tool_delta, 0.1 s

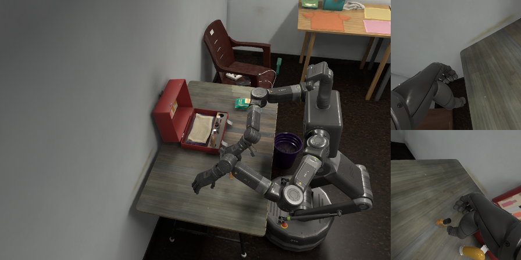R 150 1408 1131, 0 100 1, -99 0 -17, 49, tips 15 15 124, 21 78 125, 4 79 125, -13 79 121, -28 82 110. L -4 1305 910, 0 100 0, 100 0 2, 55, tips 15 -12 124, 21 -82 126, 4 -82 125, -13 -83 122, -28 -85 109. Base. Camera 2257, -3 71 71, 100 4 0

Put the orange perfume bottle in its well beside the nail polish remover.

R500500517499501500501t500500500i500500500r500500500l500500500 L501500501500500500501t500500500i500500500m500500500r500500500l500501499 B500500500
